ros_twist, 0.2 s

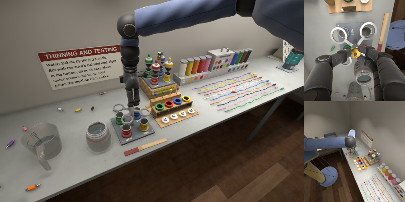R 767 -320 193, 1 -1 -100, -93 38 -1, 15, tips 0 -19 176, 15 18 177, -15 19 177. Base. Camera 280 45 695, 53 -57 -63, -69 -72 7

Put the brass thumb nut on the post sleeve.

twist: {linear: {x: -0.002, y: -0.006, z: 0.004}, angular: {x: 0.02, y: -0.04, z: -1.85}}
gripper: {position: 0.000}
thumb: {thumb_x: 0.000, thumb_y: 0.000, thumb_z: 0.000}
index: {index_x: 0.000, index_y: 0.000, index_z: 0.000}
middle: {middle_x: 0.000, middle_y: 0.000, middle_z: 0.000}
cmd_vel: {linear: {x: 0.000, y: 0.000}, angular: {z: 0.00}}
